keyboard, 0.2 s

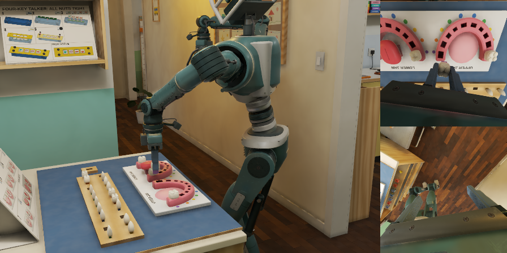R 65 206 2034, 0 100 0, 36 0 93, 110. L -131 476 1283, 0 100 1, 16 1 -99, 26. Base. Camera 1371, -1 26 97, 100 2 0

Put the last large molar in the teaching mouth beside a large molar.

L> d4 f12 w11 q3 x6
